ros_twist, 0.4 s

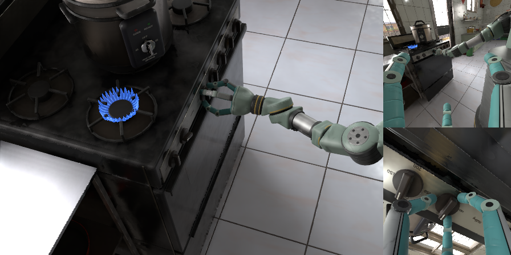R 596 -769 833, 71 -71 0, 71 71 -5, 47, tips 0 -31 146, 28 15 146, -27 17 147. L 466 125 1022, -9 -99 -7, -92 6 38, 142, tips 0 82 147, 71 -41 147, -71 -41 147. Camera 920 136 1948, -16 -58 -80, -91 41 -11

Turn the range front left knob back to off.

right_twist: {linear: {x: -0.030, y: 0.085, z: 0.002}, angular: {x: 0.06, y: -0.08, z: 0.00}}
right_gripper: {position: 0.057}
right_thumb: {thumb_x: 0.000, thumb_y: -0.012, thumb_z: 0.000}
right_index: {index_x: 0.007, index_y: 0.006, index_z: 0.001}
right_middle: {middle_x: -0.010, middle_y: 0.005, middle_z: 0.001}
left_twist: {linear: {x: 0.000, y: 0.000, z: 0.000}, angular: {x: 0.00, y: 0.00, z: 0.00}}
left_gripper: {position: 0.142}
left_thumb: {thumb_x: 0.000, thumb_y: 0.000, thumb_z: 0.000}
left_index: {index_x: 0.000, index_y: 0.000, index_z: 0.000}
left_middle: {middle_x: 0.000, middle_y: 0.000, middle_z: 0.000}
